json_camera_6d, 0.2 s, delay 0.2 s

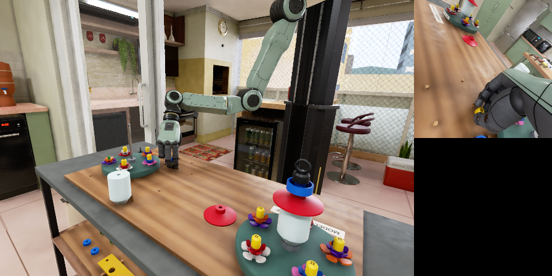R -131 97 809, -2 96 26, -2 26 -96, 10, tips 20 41 149, 31 71 150, 8 69 150, -13 48 79. Base. Camera 345, 3 -96 -26
{"arm": {"position": [-0.131, 0.097, 0.809], "rotation": [0.999, 0.029, -0.016, -0.023, 0.262, -0.965], "gripper": 0.010, "thumb": [0.020, 0.041, 0.149], "index": [0.031, 0.071, 0.150], "middle": [0.008, 0.069, 0.150], "ring": [-0.013, 0.048, 0.079]}, "base": [0.000, 0.000, 0.000]}

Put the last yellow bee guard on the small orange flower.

{"arm": {"position": [-0.139, 0.052, 0.791], "rotation": [0.995, 0.050, -0.090, -0.099, 0.258, -0.961], "gripper": 0.000, "thumb": [0.020, 0.045, 0.148], "index": [0.030, 0.067, 0.149], "middle": [0.008, 0.066, 0.149], "ring": [-0.013, 0.048, 0.073]}, "base": [0.000, 0.000, 0.000]}
